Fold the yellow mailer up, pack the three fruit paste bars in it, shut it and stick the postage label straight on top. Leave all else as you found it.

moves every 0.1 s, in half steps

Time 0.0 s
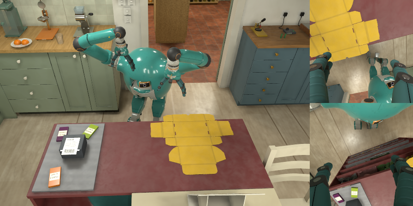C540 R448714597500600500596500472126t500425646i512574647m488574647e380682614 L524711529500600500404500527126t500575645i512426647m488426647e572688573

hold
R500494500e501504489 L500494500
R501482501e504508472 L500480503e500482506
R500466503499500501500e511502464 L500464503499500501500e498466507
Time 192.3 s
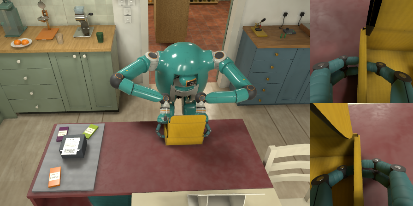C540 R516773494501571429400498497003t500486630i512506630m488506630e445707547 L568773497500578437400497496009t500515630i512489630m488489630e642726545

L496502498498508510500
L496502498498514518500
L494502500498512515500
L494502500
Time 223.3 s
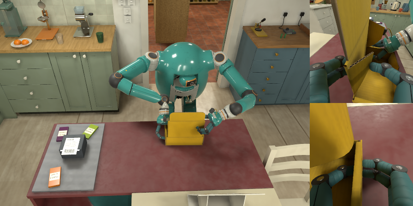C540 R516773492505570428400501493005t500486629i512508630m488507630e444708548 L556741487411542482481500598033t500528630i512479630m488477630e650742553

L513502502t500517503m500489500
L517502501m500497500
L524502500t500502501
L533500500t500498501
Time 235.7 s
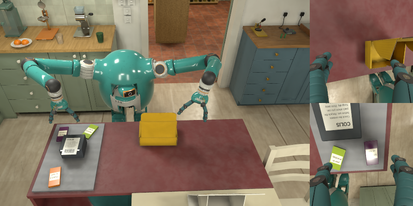C540 R373741500500600500400500498126t500425645i512574647m488574647e321686554 L551729497472595483404473504126t500575645i512426646m488426647e587691578

R540500524500512500500t500507500i500493499m500493500 L534520502501502507500t500493500i500507500m500507500
R578502546501522499500t500512500i500488499m500488500 L568538504501502516500t500487500i500513500m500512500
R597500555501526499500t500511500i500490499m500488500 L585546505499502517500t500488500i500512500m500512500
R597500555500528500500t500509500i500489500m500489500 L579544502499502517500t500491500i500511500m500511500
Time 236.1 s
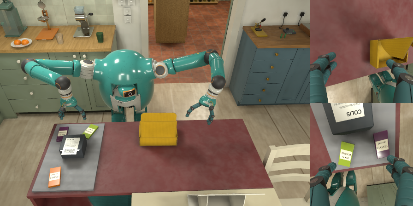C540 R386741507500600500401500511110t500436646i512563647m488563647e324684549 L563736498464592484407464506109t500564646i512438647m488438647e586686582

R593504554501528499500t500507500i500488500m500489500e540480449 L549528501t500493500i500512500m500511500
R588512550501528499500t500506500i500488500m500489500 Lt500495500i500512500m500511500
R563544538501530499500t500506500i500489500m500489500 Lt500495500i500511500m500511500
R534574520501530499500t500506500i500489500m500489500 Lt500494500i500510500m500511500
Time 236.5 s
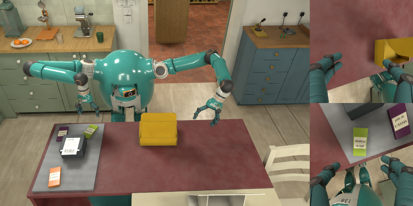C540 R404745518499600499405500532089t500444646i512550647m488550647e332682537 L569739498460590484409460506089t500557646i512451647m488450647e586687582

R514556506501518499500t500507500i500495500m500496500 Lt500492500i500505500m500504500
R504522502501506499500t500508500i500495500m500495500 Lt500491500i500504500m500505500
R500502500t500509500 Lt500491500
Rt500501500i500496500m500496500 Lt500496500i500507500m500507500
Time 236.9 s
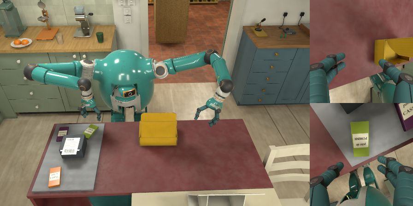C540 R406753519500600500408500540073t500453646i512543647m488543647e333684534 L569739498460590484408460506073t500547646i512457647m488457647e586687582

Rt500510499i500488499m500488499 Lt500501500i500501500m500501500
Rt500502500i500500499m500499500 Lt500498500
R496516493t500501500i500501500m500501500 Lt500491499i500506499m500506499
R493548483t500499500i500506500m500505500 Lt500498500i500499500m500499500
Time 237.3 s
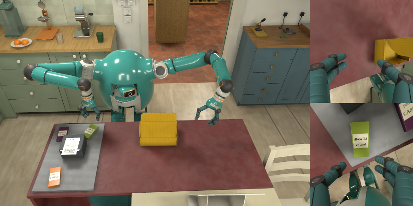C540 R405754518500600500408500540065t500457646i512539646m488539647e333685534 L569739498460590484408460506066t500543646i512460647m488460647e586687582

R490570477 Lt500500499
R490576474i500502500e502530485 Lt500502500
R494568481 Lt500501500
R498550494
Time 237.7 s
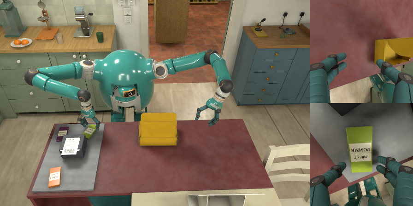C540 R404769513500600501408500539067t500457646i512542646m488542647e333692531 L569740498460590484408460506067t500543645i512459647m488459647e586687582

R499528499
R500512500
Ri500500501
hold
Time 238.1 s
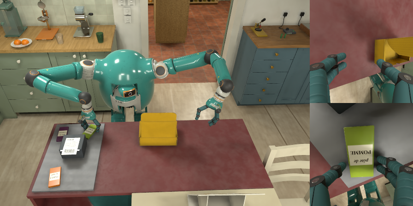C540 R403771513499600500408499539067t500457646i512542646m488542646e334693530 L569739498460590484408460506068t500543645i512458647m488459647e586687582

Rm500500501
R500508500t500508500i500491501m500491501
R499500499t500512500i500488501m500488501
R500498500t500512500
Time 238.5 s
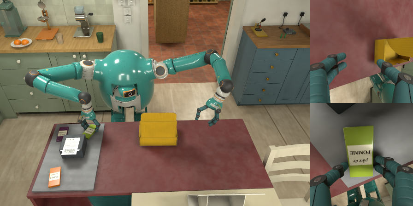C540 R403771513499600501408499539058t500463646i512539647m488538647e334693530 L569740498460590484408460506068t500543645i512458647m488459647e586687582

Rt500501500i500497500m500498500
Rt500506498i500497499m500496499
Rt500513497i500492498m500491498
R500500500t500517496i500488498m500487498
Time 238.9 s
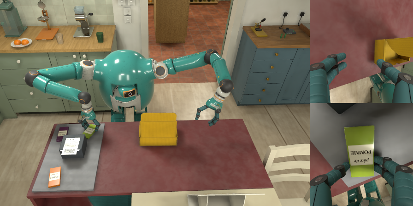C540 R403771513500600500408500539050t500467645i512534646m488535646e333693530 L569739498460590484408460506068t500543645i512458647m488459647e586686582

Rm500487498
R501476504t500517496i500487498m500485498
R505434512
R514404519
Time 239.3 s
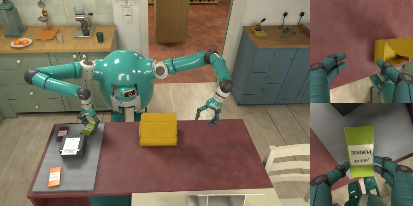C540 R404765514500600500408500540049t500467645i512534646m488534647e333690532 L569739498460590484408460506068t500543645i512458647m488459647e586686582

R524400524m500486497e514450509
R547418523500498500500
R576446516500492500500
R596474511503488500500
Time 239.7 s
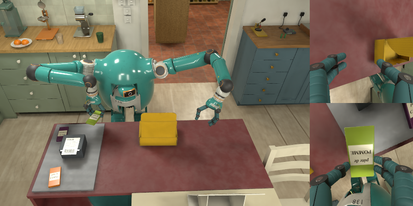C540 R416747519500600500407500536049t500467645i512534646m488534647e340681529 L569739498460590484408460506068t500543645i512458647m488459647e586687582

R606492508503486500500e600484429
R607500506500488500500e604484437
R606502508499488499500e606490448
R606502508500488500500e607496455
